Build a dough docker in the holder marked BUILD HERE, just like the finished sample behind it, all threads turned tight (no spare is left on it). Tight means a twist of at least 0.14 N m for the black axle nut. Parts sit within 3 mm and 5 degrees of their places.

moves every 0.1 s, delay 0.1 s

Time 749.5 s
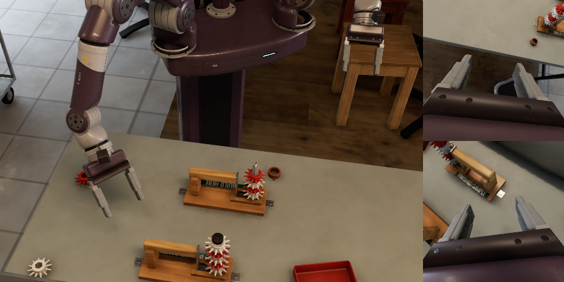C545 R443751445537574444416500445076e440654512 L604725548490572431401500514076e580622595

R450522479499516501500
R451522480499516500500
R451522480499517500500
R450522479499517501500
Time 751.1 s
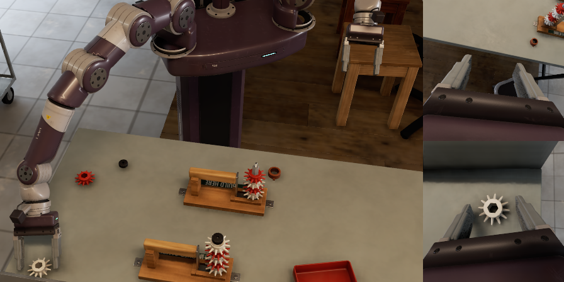C545 R395779424504573432400500495076e424691505 L604725548490572431401500514076e580622595

hold
hold
R502498501
hold
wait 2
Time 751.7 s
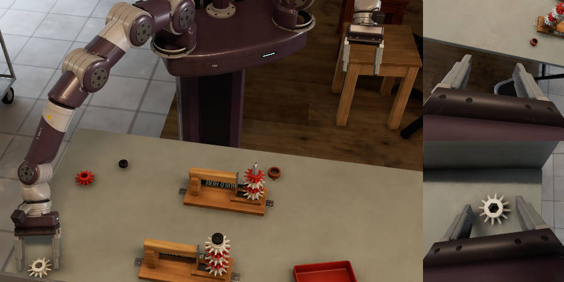C545 R395779424504574432400500495076e424691505 L604725548490572431401500514076e580622595

R501499499
R501500497499499500500
R501502497
R501502498499499500500
R501501499
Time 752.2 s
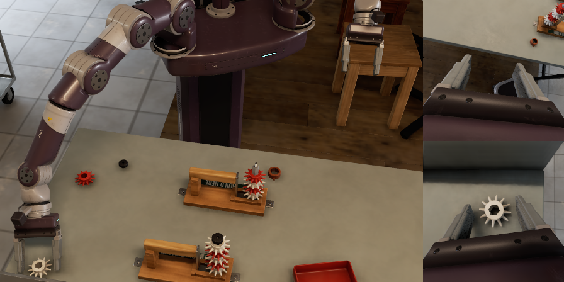C545 R395780423504573432400500494076e424693505 L604725548490572431401500514076e580622595

hold
hold
R500499501500500500460
R500499501500500500460
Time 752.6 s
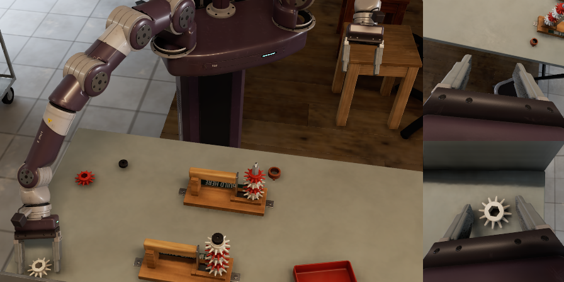C545 R395780423505573431400500493076e424694505 L604725548490572431401500514076e580622595

R501499501500500500460
R501499501500500500490
R501497501500500500490
R501495501500500500490
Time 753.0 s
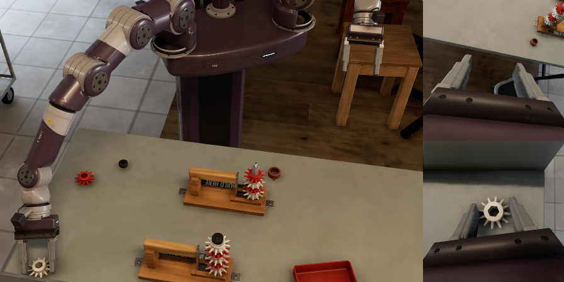C545 R395780423505573432400500493055e424694505 L604725548490572431401500514076e580622595

R504488502500499500500
R510480505500497500500
R520472510500493500500
R532469517500490500500
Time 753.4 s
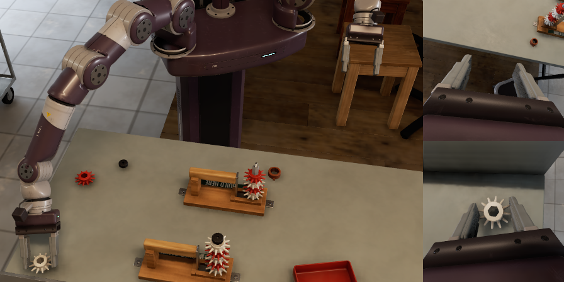C545 R398774424506573432400500491055e425688505 L604725547490572431401500514076e580622595

R540468522500487500500
R544468524501486500500
R545468524501485499500e512456507 Le499500500
R545469524501485499500
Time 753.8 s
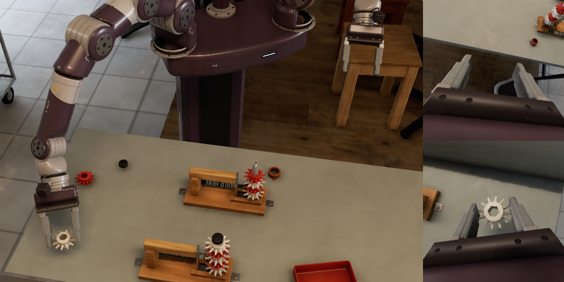C545 R417760434519573434404499471055e431666509 L604725548490572431401500514076e579622595

R546468524500485499500
R546469524500485499500
R546468524501485499500
R545468524501485499500
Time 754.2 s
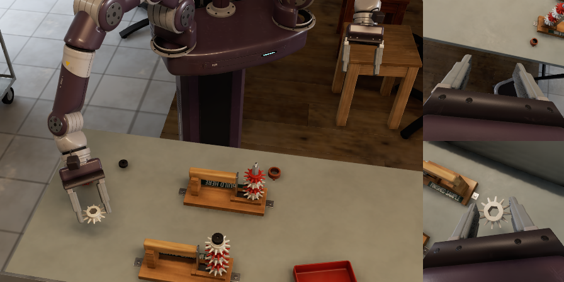C545 R436747444532573439412498452055e439650514 L604725548490572431401500514076e579622595

R545469524501485499500
R545469525500485499500
R545469525500485499500
R545469525500485499500
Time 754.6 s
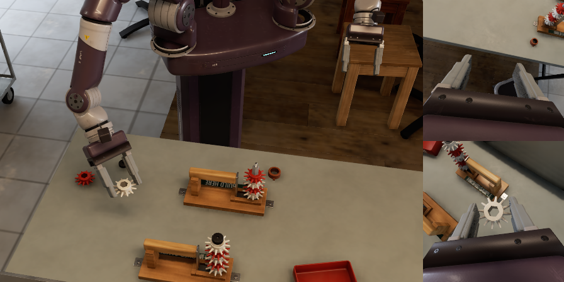C545 R454734454543573447424498436055e448637521 L604725548490572431401500514076e579622595

R546473524501484500500
R547480523501483500500
R549491520500482499500
R550501517500481499500
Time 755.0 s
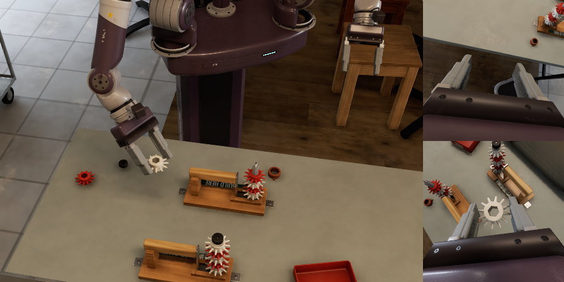C545 R474726463554573458441498420055e457629526 L604725548490572431401500514076e579622595

R551508516500481499500
R551511516500481499500
R551511516500480500500
R550511516500480500500
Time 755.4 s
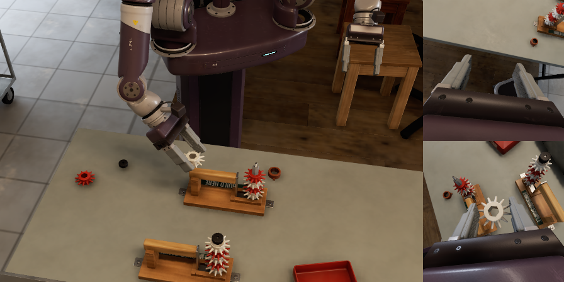C545 R496730470563573475465498406055e465631522 L604725548490572431401500514076e579622595

R551512517500480499500
R551511516500481499500
R549511516500482499500
R547511516500482499500
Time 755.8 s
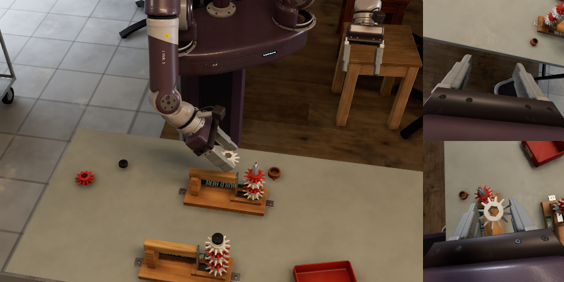C545 R517736476568573494492499400055e475636516 L604725548490572431401500514076e579622595

R539509513499484500500
R528506509499489500500
R517503506500493499500
hold
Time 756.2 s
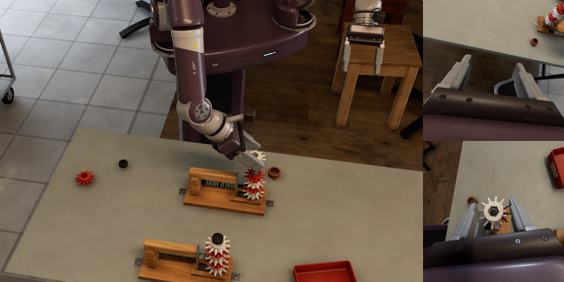C545 R530739480568573506510499400055e483640513 L604725548490572431401500514076e579622595

hold
hold
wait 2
R499500501
hold
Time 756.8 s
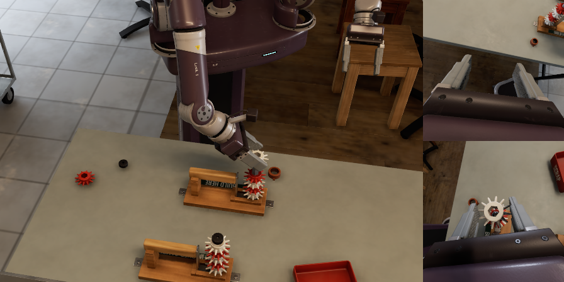C545 R531739480568573506510499401055e483640513 L604725548490572431401500514076e579622595

hold
R499499501
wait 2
R499500501
R499502501
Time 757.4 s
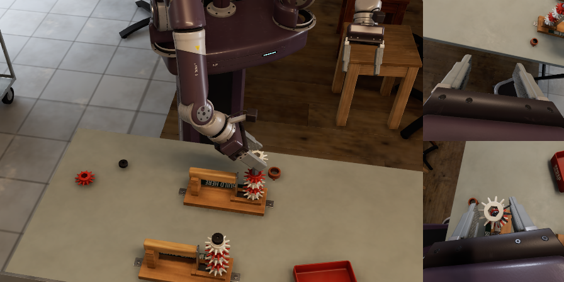C545 R530739480568573506511499401055e483640513 L604725548490572431401500514076e579622595

R499506501499501500500
R499510501
R500512501
R500512501
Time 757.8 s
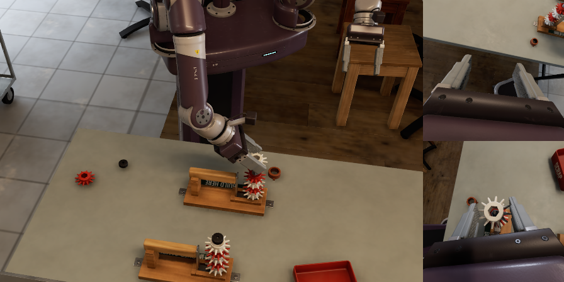C545 R530743480568573505510498401055e483643512 L604725548490572431401500514076e579622595

R500511501
R499510501
R499510500
R499509500
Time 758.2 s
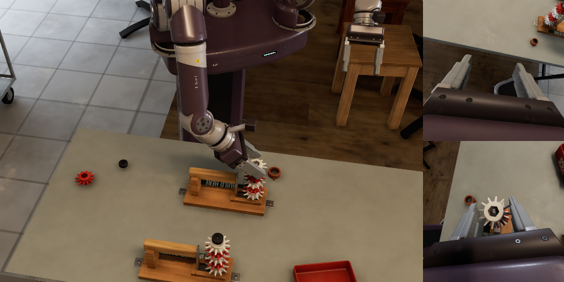C545 R530748480568573505510498401055e484646510 L604725548490572431401500514076e579622595

R500507501
R500504501
hold
hold
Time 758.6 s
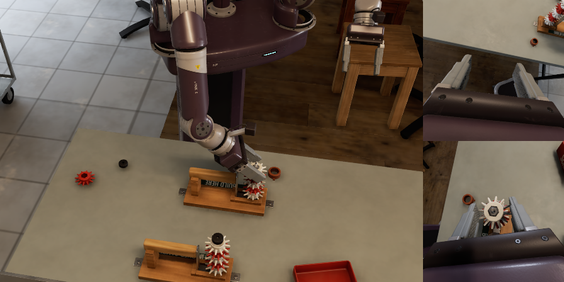C545 R531750480568573505510498400055e484648509 L604725548490572431401500514076e579622595

R499500501500500500511
hold
hold
hold
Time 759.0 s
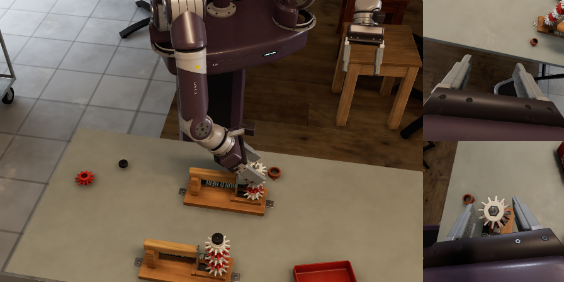C545 R530751480568573505509498400066e484648509 L604725548490572431401500514076e579622595

R499497500
R496495500
R491489500
R483480500
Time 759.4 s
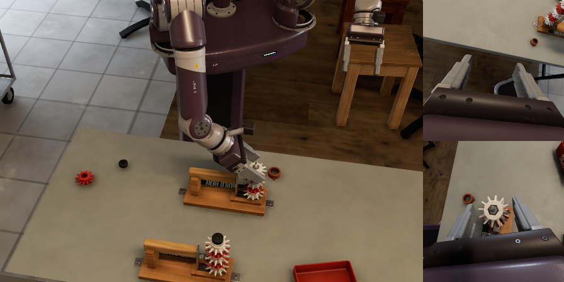C545 R529748480568573505509498400066e482647509 L604725548490572431401500514076e579622595

R478475498500501500500
R476473493499504500500
R477477487499508500500
R480483482498513500500
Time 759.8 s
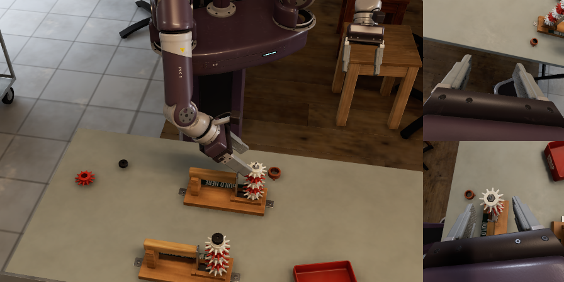C545 R519738477569573500503497400066e476639514 L604725548490572431401500514076e579622595

R482487477497516500500
R484489476497517500500
R482490475497518500500
R479491477497519500500
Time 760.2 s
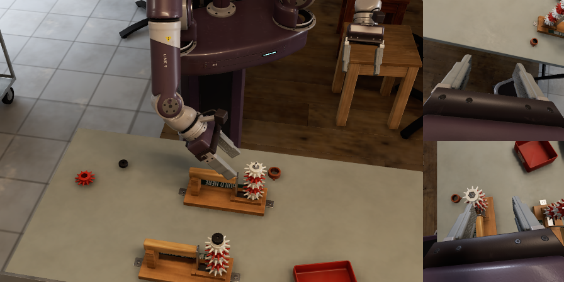C545 R512733466566572480478493403066e472636517 L604725548490572431401500514076e579622595

R476491479498519501500
R474491481498519501500
R471492482499520502500
R470493484499520502500
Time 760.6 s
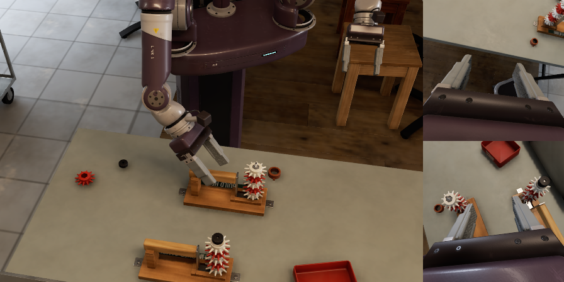C545 R500730458557572461452490413066e469633521 L604725548490572431401500514076e579622595

R469496486500519502500
R468501490501519502500
R466504493501519503500
R465506495501519503500
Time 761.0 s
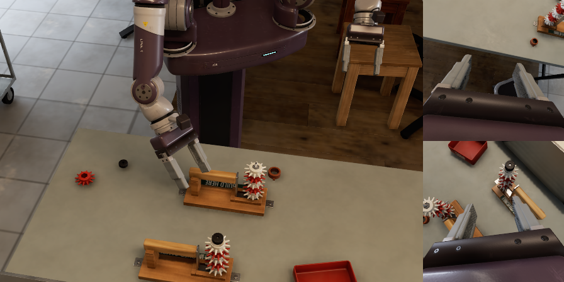C545 R487730453542574447430490430066e467632524 L604725548490572431401500514076e579622595

R465508497502519502500
R465509499503519502500
R465509503504519502500
R466510507504519502500
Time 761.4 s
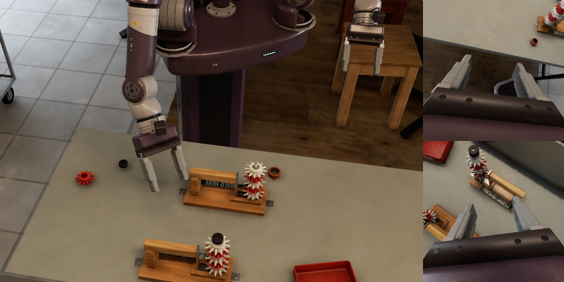C545 R472734452525577441413491451066e464633525 L604725548490572431401500514076e579622595

R474508507503515502500
R488504504502507501500
R497500502
R500500501
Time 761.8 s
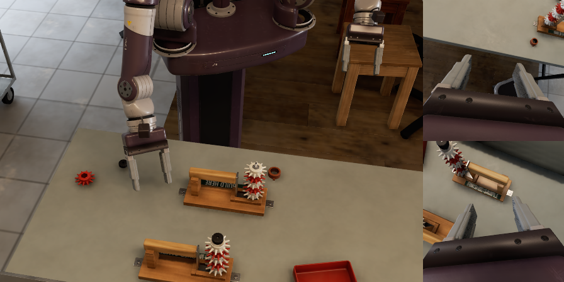C545 R465736454516579441408491463066e464634526 L604725548490572431401500514076e579622595

hold
hold
R486504505502508500500
R473508510504516500500
R469510514505518500500
